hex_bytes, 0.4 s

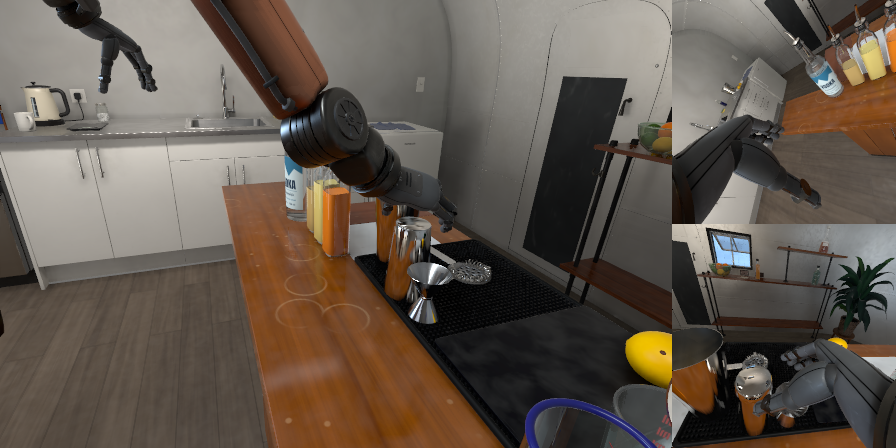R 115 191 508, 11 75 65, 99 0 -16, 67, tips 13 3 106, 17 82 107, 3 84 106, -10 86 102. L -381 40 729, 0 100 0, -44 0 -90, 81, tips 13 10 103, 18 -89 104, 3 -89 105, -11 -90 102. Camera 362, 1 39 92, 100 -2 0

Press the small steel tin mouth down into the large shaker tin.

7EB811A8280B81F80704E7FA7697EF8068447F180081C7F9800800800800800800800800800000800800800800800800800800800800800800
